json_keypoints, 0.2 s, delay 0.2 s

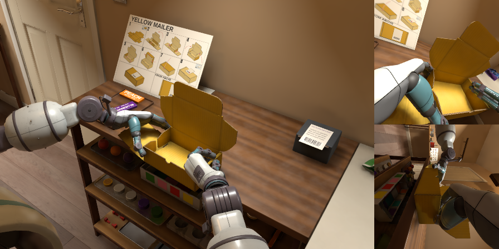R 743 -110 902, 89 13 -43, 0 96 29, 0, tips 17 49 152, 30 70 155, 6 68 155. L 739 96 882, -9 -86 -50, -99 3 12, 119, tips 18 18 147, 30 -137 147, 7 -139 151. Base. Camera 56 -507 1624, 66 47 -59, 59 -81 1
{"right": {"points": [635.6, -125.1, 953.5, 742.7, -119.5, 898.9, 742.8, -100.4, 904.7], "thumb": [17.4, 48.9, 151.8], "index": [29.9, 70.2, 155.2], "middle": [5.8, 68.3, 155.1]}, "left": {"points": [749.4, 199.0, 941.9, 669.9, 97.9, 890.0, 807.9, 93.5, 873.4], "thumb": [17.6, 18.5, 147.1], "index": [30.1, -136.8, 146.8], "middle": [7.3, -139.2, 150.9]}, "base": [0.0, 0.0, 0.000]}

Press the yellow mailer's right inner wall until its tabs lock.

{"right": {"points": [637.7, -125.3, 929.8, 743.5, -121.5, 872.5, 743.9, -102.0, 878.1], "thumb": [24.4, 71.5, 143.2], "index": [29.1, 51.2, 147.7], "middle": [6.7, 58.4, 150.1]}, "left": {"points": [751.3, 198.8, 941.1, 671.8, 97.7, 889.3, 809.7, 93.4, 872.5], "thumb": [19.6, 19.6, 147.4], "index": [29.8, -135.0, 146.9], "middle": [7.3, -139.4, 151.4]}}
